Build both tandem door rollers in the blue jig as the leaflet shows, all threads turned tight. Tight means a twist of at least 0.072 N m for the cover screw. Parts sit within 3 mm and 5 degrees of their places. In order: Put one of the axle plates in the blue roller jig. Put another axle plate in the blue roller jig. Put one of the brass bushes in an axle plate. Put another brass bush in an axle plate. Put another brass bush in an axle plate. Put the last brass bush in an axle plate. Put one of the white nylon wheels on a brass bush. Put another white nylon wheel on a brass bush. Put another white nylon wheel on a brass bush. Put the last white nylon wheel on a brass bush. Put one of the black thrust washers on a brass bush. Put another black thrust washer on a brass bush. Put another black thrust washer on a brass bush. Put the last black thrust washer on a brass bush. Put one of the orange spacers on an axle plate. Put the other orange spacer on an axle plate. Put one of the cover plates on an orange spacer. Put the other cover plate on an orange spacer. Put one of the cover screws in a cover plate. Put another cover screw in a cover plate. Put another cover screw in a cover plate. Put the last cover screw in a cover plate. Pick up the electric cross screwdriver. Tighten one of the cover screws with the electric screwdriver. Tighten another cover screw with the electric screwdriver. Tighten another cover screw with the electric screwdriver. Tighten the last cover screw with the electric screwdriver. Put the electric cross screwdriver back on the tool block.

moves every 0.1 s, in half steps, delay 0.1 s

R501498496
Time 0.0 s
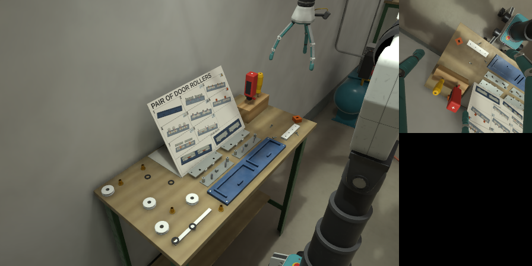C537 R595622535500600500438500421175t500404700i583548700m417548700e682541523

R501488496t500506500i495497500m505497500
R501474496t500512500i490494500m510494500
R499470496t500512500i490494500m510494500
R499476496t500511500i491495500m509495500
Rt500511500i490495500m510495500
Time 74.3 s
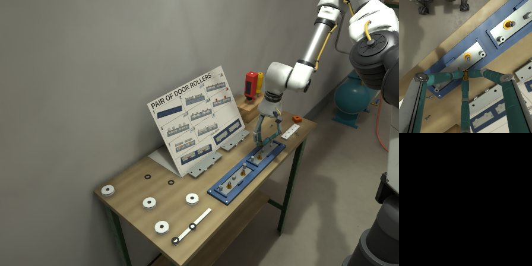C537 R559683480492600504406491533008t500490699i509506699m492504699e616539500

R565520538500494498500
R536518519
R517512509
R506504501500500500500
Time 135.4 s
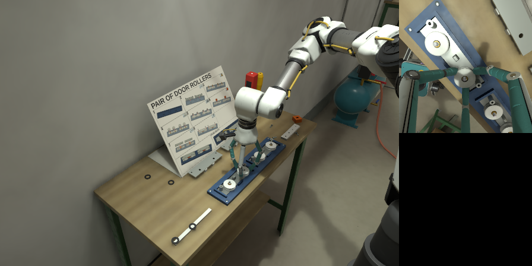C537 R536693450500600500531500595036t500476699i520512699m477514700e603587503

hold
hold
R502498498
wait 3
Rt500505499i493497498m508495498
Rt500501500i500500501m500500501
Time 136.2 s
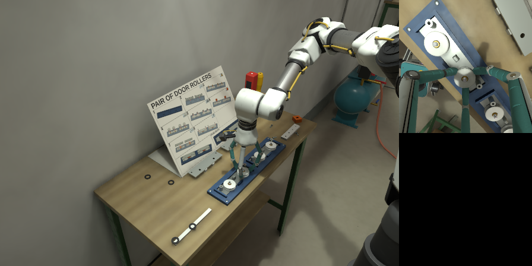C537 R536693450500600500531500595036t500476699i520512699m477514700e603588503

Rt500499500i501500500m499501500
Rt500498500i501501500m499501500
Ri502501499m499501499
Rt500498500i502501500m498501500
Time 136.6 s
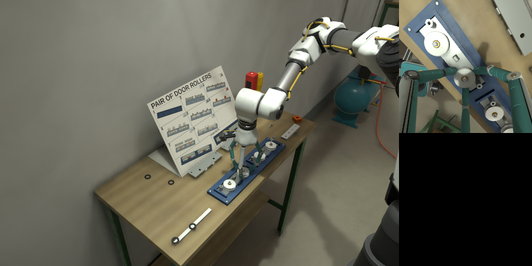C537 R536693450500600500531500595040t500474699i521513700m475515700e603588503

Rt500495500i507504500m496502500
Ri506503500m498501500
Ri506503500
Rt500498501i502501500
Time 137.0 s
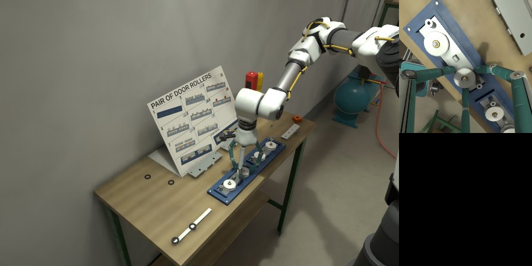C537 R536693450500600500531500595050t500469699i527516699m472517700e603588503

R502490498
R502478498t500499500i499500500
R502466498
R500462498
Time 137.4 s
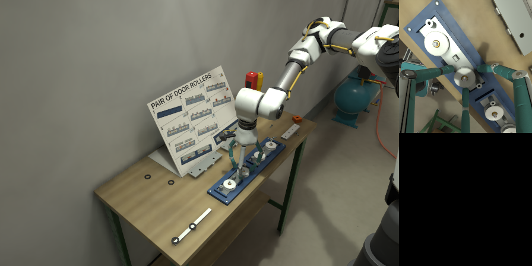C537 R536693450500600500531500595053t500467700i529517699m472516700e603587503

R501466496
hold
R503488496
hold
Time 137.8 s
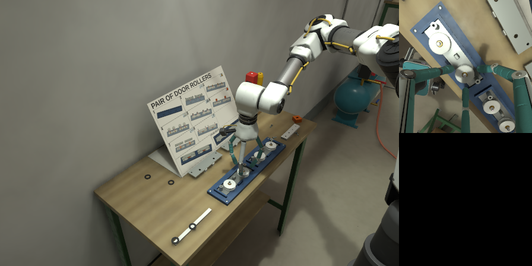C537 R536688450500600500531500595052t500467699i528517699m472516700e604585503

hold
hold
R488496482t500502500i498498500m503498500
R473494464500498500500t500508500i493495500m508495500
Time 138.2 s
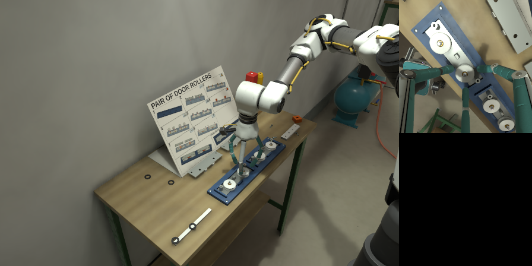C537 R536687450500600500531500595052t500467699i528517699m472516700e604585503

R453490437500494500500t500511500i490494500m511494500e438536481
R435488416500492500500t500511500i490495500m505497500
R424486400500490500500t500504499i494497498m506497498
R417486391500490500500t500501500i499499500m502498500
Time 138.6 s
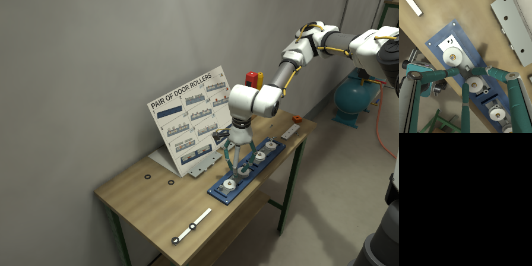C537 R529686441500600500528500596028t500480699i517510699m481511700e596590501

R413486388500490500500t500501500i498499500m502498500
R413488386500490500500t500506499i494496499m506496499
R413494386500490500500t500499500i501500500m501500500e390544425
R413500386500490502500t500503500i496498499m505498499e392538420
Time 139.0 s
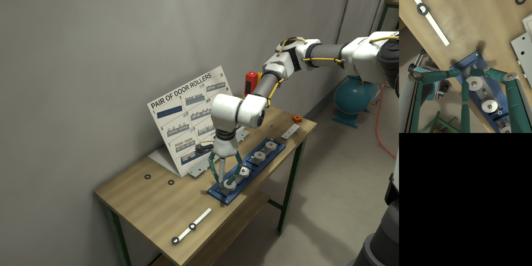C537 R515685424501600500523500597018t500483698i513507698m487507699e578600492

R413506386502490502500t500499501i503502501m497502501
R413510386500490502500t500500501
R415512391500490502500
R422514398500492502500
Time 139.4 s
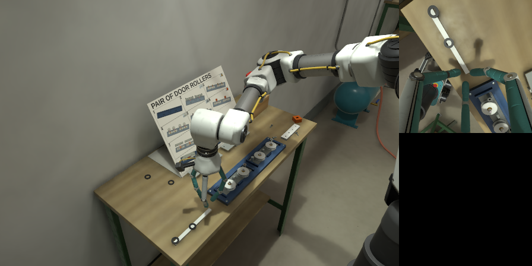C537 R501686407501600500518500598023t500482700i515509699m485509699e561606479

R441520421500494502500
R461526446500496502500
R482522471
hold
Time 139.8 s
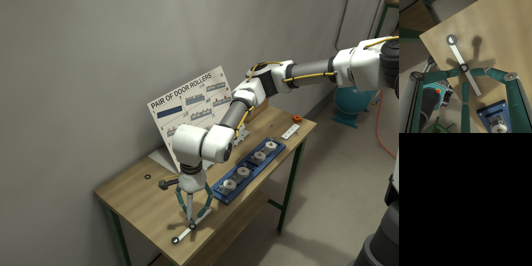C537 R491690395500600500515500599023t500482700i516509699m484509699e551610466

hold
hold
hold
R500514500
R498528502
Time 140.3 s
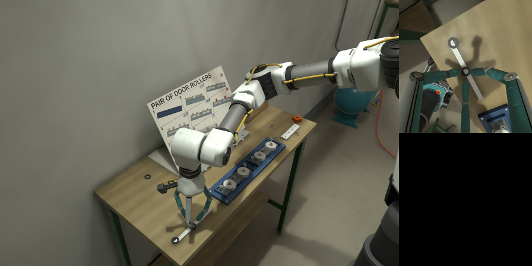C537 R491691394500600500514500599023t500482700i516509699m484509699e550611464

R498534502
R500528500e501506496
hold
R502508498
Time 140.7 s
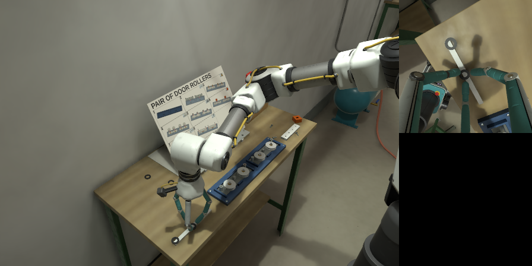C537 R490695395500600500514500599023t500482700i516509699m484509699e550613464

hold
hold
hold
hold
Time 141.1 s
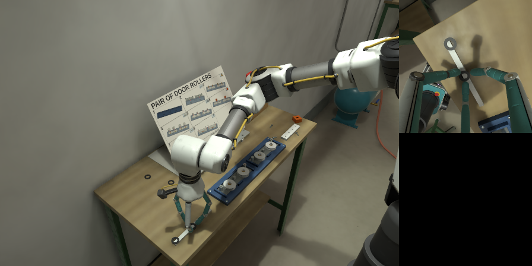C537 R490697395500600500514500599023t500482700i516509699m484509699e550613464

Rt500506500i497498500m504498500
hold
Rt500506500i496498500m504497500
Rt500506500i496498501m504497500
Rt500506500m504497500
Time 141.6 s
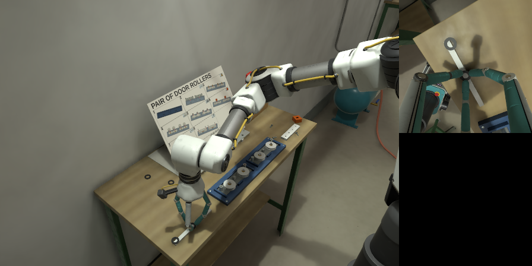C537 R490697395500600500514500599014t500488700i512507699m488507700e550613464

Rt500506500i496497500m505497500
Rt500501499i495497499m500499499
Rt500504499i497498499m503497499
Rt500508497i492495497m509494497
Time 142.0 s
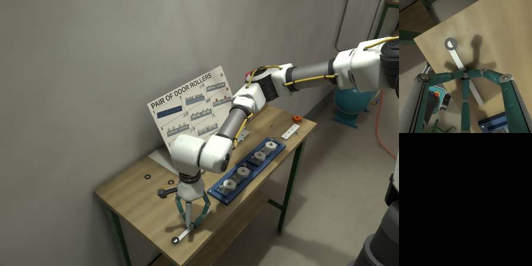C537 R490696395500600500514501599010t500490700i509506700m488507700e550613464

Rt500510497i491495496m511494496
Ri490494496
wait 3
R506480503
R513460510t500509497i491495496m510494496
R535450537i492495496
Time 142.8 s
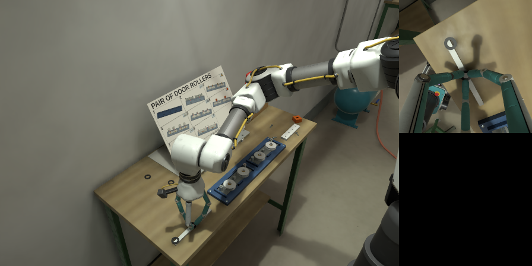C537 R491696395500600500514500599010t500491700i509506700m488507700e550613464

R559452567t500508497
R580460592502500500500i492495497m509494497
R590464606e588458602
R595470611e597452601
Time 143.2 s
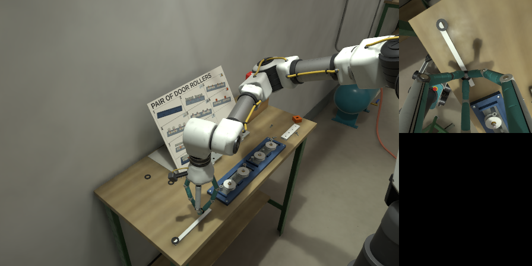C537 R499689405499600500514500599010t500491700i509506700m488507700e557609473

R595474611i493495497e605446598
R597478611
R597482611
R599488613
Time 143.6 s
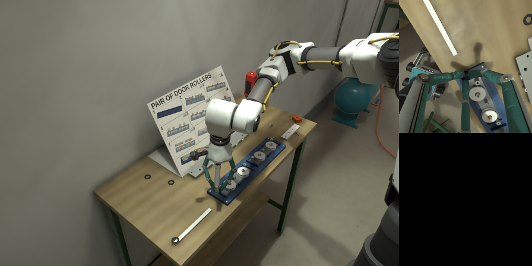C537 R513685423499600500514500599010t500491700i509507700m488508701e572602488

R599492613
R595494611
R588496602
R569508579
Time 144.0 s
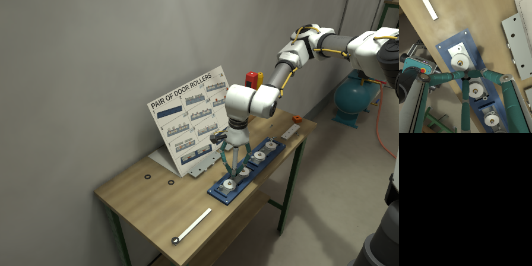C537 R528684440499600500514500599010t500491700i509507700m488508701e592592500

R549518554
R528518528500498498500
hold
hold
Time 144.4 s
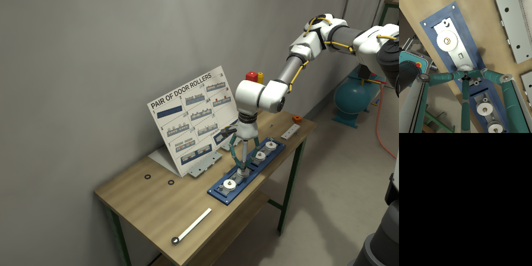C537 R536686449500600500514500599010t500491700i509507700m488508701e603585503

hold
hold
R505504497
R507512495
R507514495
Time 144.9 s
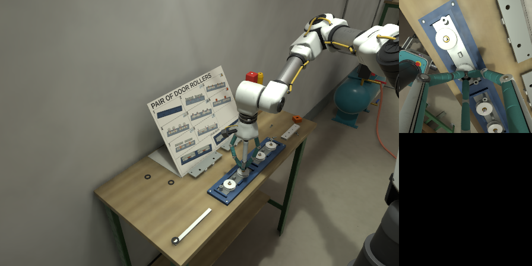C537 R536687450500600500513500599010t500491700i509507700m488508701e604585503

R505514495
hold
hold
hold
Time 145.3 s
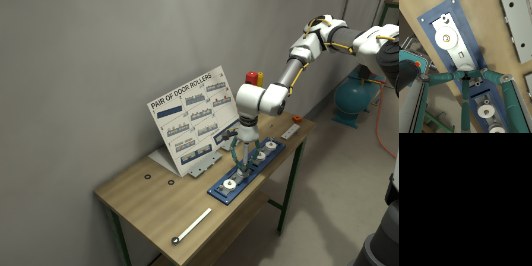C537 R537689449500600500513500599010t500491700i509507700m488508701e603586503

hold
R502500498t500507498m509494497
Rt500503498i496496498m506496497
Rt500497499i502500499m501499498
R500502498t500492500i505502500m497501499
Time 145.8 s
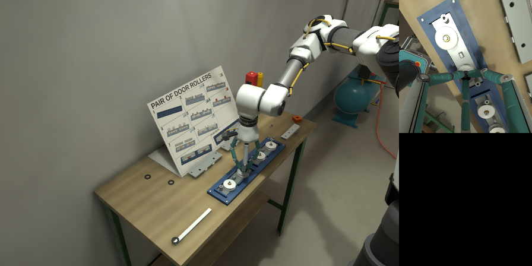C537 R537690449500600500513500599010t500491700i510506700m488507700e603586503

R499502496t500492500i506503500
R495500495
R493498493i502501500
R491498495
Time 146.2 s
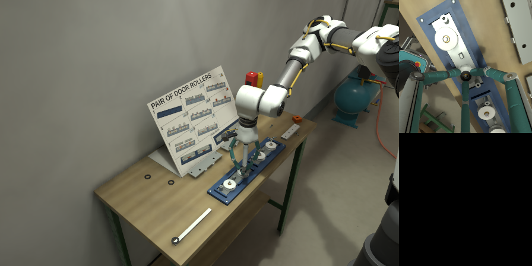C537 R536690449500600500513500599022t500482699i515509699m485508699e603586503

R493498495
hold
R501494496
R502490498
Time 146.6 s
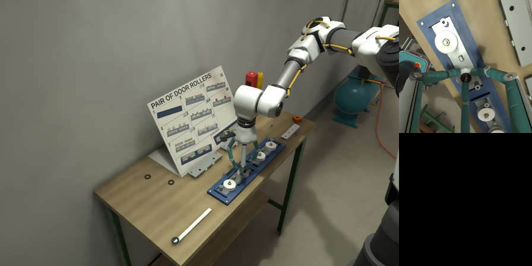C537 R535690448500600500513500599024t500482699i515509699m483509700e602587503

R504482499
R506476499m502499499
R506478499
hold
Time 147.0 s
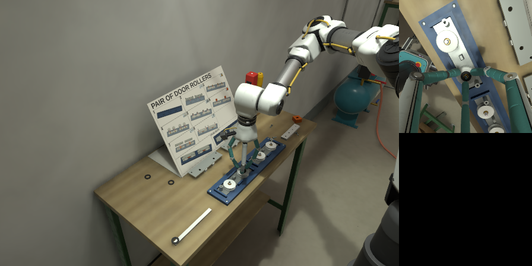C537 R536688449500600500513500599022t500482699i515509699m485508699e602586503

hold
hold
hold
R487494480500494500500t500497500i503502500m497502500
R469494461500484500500
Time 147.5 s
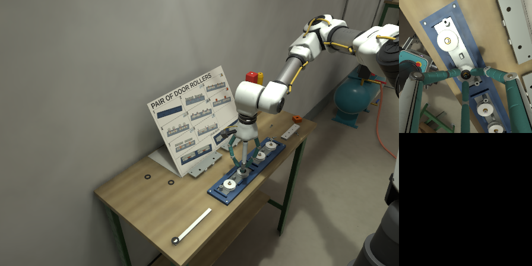C537 R536687449500600500513500599022t500482699i515509699m485508699e603585503

R445492433500472500500i502501500e430538478
R428490413502462500500
R414488397502456500500
R409488388500450500500
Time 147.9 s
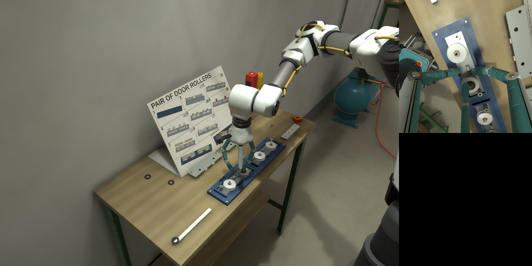C537 R529686441500600500502500600028t500479699i518510699m482510699e594591500

R406488383500450500500
R404488381500448500500
R404490381500448500500e381534418
R404494381500448502500
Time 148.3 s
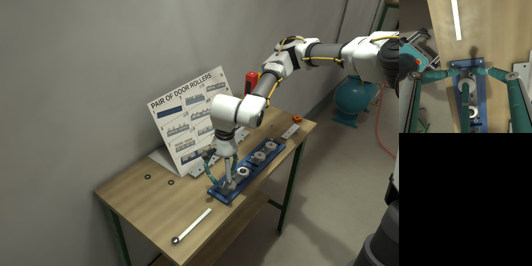C537 R514685424501600500476500597029t500479699i518510699m482510699e575600490

R404502383500448502500
R406508383500450502500
R406514383500450502500
R405516385500450502500
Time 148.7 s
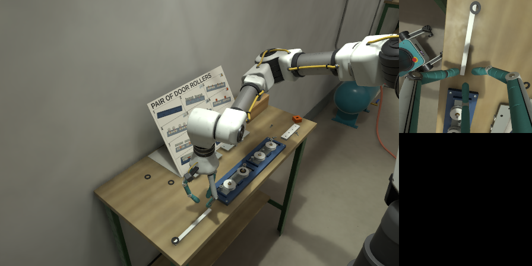C537 R499685406501600500450500587029t500479699i518510699m482510699e557604476

R407516388500450502500e415506389
R414514395500452502500
R433520416500462502500
R456526443500474502500
